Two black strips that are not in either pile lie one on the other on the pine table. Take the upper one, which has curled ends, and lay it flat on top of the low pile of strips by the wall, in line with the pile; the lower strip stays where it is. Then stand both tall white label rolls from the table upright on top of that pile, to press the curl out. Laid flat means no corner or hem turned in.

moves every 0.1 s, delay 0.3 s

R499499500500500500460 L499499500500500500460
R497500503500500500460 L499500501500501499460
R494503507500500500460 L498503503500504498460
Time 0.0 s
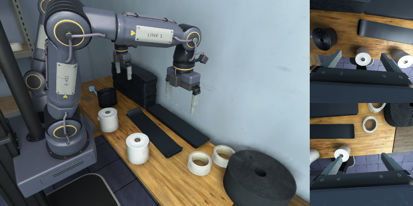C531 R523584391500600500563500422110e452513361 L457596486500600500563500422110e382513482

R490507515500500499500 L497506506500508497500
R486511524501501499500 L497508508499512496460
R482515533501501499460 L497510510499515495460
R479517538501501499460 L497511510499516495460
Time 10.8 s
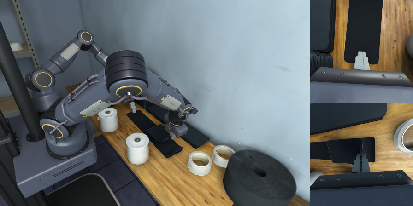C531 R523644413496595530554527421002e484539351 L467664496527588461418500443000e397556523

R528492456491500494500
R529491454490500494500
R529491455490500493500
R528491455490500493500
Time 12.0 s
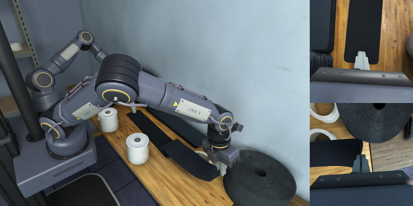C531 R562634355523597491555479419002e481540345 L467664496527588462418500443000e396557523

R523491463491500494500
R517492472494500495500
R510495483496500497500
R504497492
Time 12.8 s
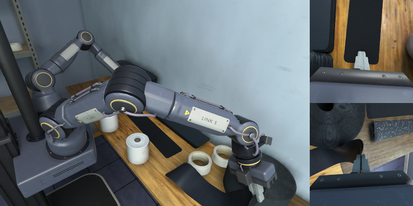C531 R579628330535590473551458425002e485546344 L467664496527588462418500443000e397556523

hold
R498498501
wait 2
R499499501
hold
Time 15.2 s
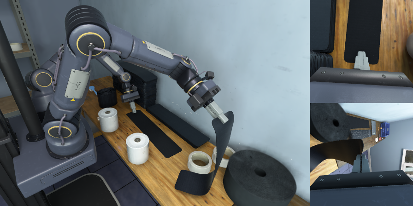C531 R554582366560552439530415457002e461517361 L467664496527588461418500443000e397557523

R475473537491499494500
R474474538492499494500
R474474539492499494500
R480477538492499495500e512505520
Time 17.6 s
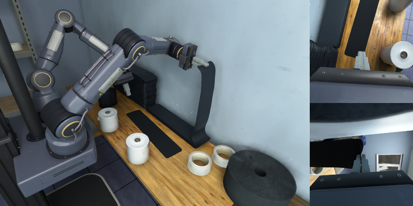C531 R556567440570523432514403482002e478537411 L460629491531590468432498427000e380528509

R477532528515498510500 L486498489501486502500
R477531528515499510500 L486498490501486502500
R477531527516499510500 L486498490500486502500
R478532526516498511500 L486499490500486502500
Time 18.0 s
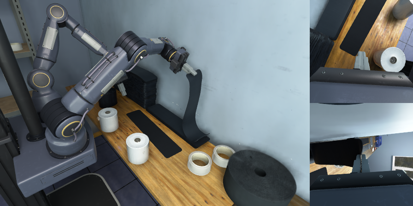C531 R547580450568542440526410465002e479540414 L455627487534591474447496415000e376521501

R479531524515498510500e508509498 L485499490501486503500
R480530523515499510500 L485498490501486503500
R481530523515500510500 L486498490500485502500
R481529523515500510500 L486499490500486502500
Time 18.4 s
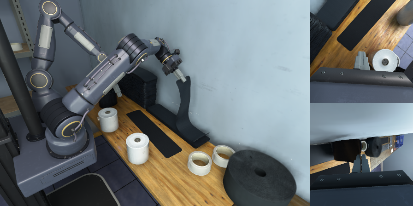C531 R536595463559567456542427445002e480542415 L449627482536592484469495405000e373516493

R482529521515499510500 L486499490501486502500
R482529521516499510500 L486499490501486502500
R482529521516499510500 L486498490500486503500
R481529522515500511500e513515493 L485499490500485503500
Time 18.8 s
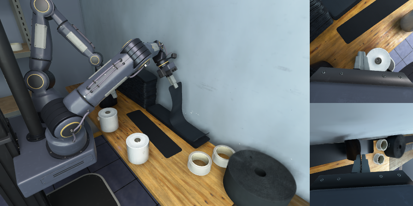C531 R528609474548583472551448432002e483546415 L443626478535593492491495401000e371512484

R482529521515500511500 L485499490501485502500
R482530522515499511500 L485499489501485502500
R481530522515499510500 L484498489500486502500
R481530522514500510500 L484498489500486502500
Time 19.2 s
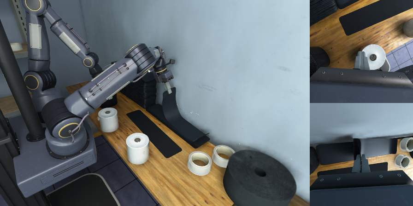C531 R520622483534594493558473423002e487550412 L437626474533595500512496401000e369509475

R482530521513500510500 L484498489500485503500
R484529519511500509500e511526499 L483499489501485503500
R485528519510500509500 L483499489501486502500
R485528519510500509500 L484499489500487502500e493499483
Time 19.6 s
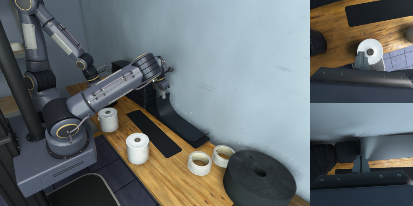C531 R512635493519597513561499421002e492558410 L430625469529595507534497406000e366507466

R486526518510500508500 L486499491500488502500e494500486
R489521514508500507500 L489499492500491501500
R492513509506500504500 L493499495500495501500
R496506504503500502500 L496499498500497501500
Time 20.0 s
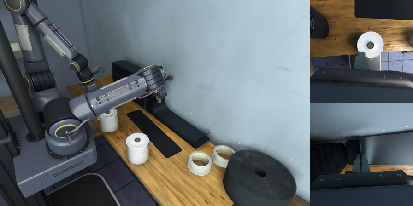C531 R506648501505596528559520422002e496569410 L424625465524596513553499415000e363506459

L498500499
hold
hold
hold
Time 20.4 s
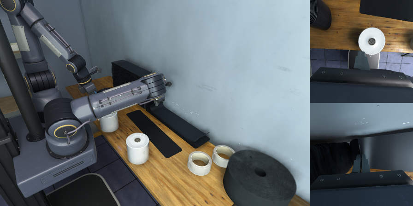C531 R502655506498593536557531424002e498575410 L421625462521597516561500421000e361506456

hold
hold
R499499499 L499500500
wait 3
R500500499501500500534
hold
hold
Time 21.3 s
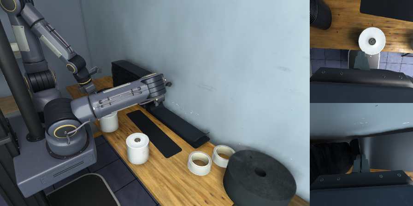C531 R502655506498593536557530424002e498575410 L421625462520597516561500421000e361506456

hold
R499499500
hold
hold
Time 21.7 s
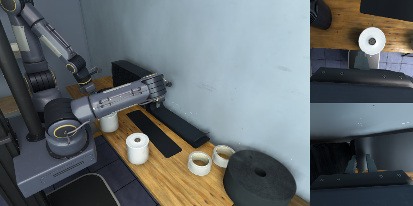C531 R502655506498593537557531424026e498575410 L421625462520597516561500421000e361506456

hold
R499494497500500500540 L499500499500500500540
R499487493500500500540 L499500499500500500540
R500476488500500500540 L499500499500500500540
R501466483500500500540 L500501499500500500540
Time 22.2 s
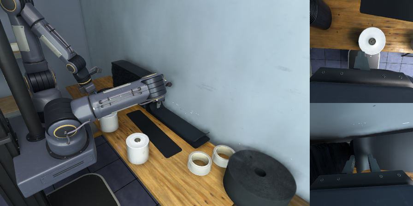C531 R502655506498593537557531424036e498575410 L421625462520597516561500421000e361506456

R500460477499500499540e501475475 L500502498500500500540
R499460470499500499540 L501503497500500500540
R496468463498500499540 L501504497500500500540
R493477457497500498500 L501505497500500499540
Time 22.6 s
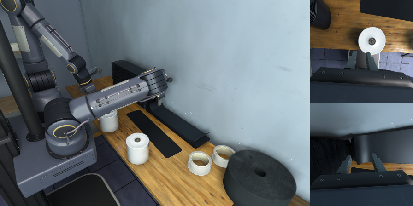C531 R503645501498593537557531424056e498568404 L421625462520597516561500421026e362506455

R490487453497500497500 L501505496500500499540
R488493449496500496500 L502506496500500500526
R488497448496500496500e489477463 L503506496
R488498449496500497500e487480464 L502507495
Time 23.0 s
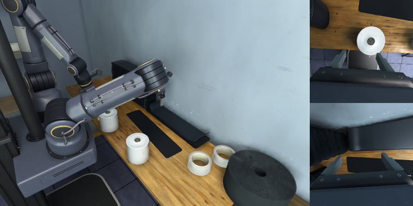C531 R502632486501594534558528423110e498556390 L422627461521597516561500421084e365506453

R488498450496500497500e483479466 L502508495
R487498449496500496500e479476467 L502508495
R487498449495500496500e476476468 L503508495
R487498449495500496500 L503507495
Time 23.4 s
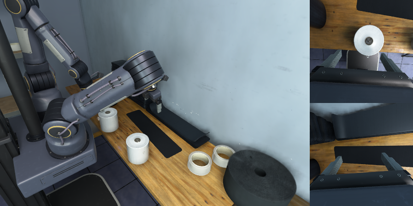C531 R497630461507595529559519422110e493545373 L423631459520597516561500421110e370507449

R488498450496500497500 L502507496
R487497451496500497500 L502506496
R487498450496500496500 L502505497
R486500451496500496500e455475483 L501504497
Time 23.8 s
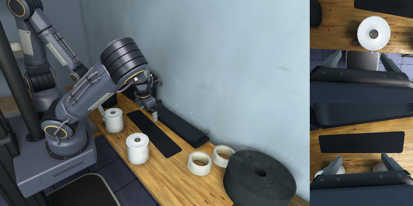C531 R492629438513596523560511421110e482534359 L425634457520597516561500421110e376508446

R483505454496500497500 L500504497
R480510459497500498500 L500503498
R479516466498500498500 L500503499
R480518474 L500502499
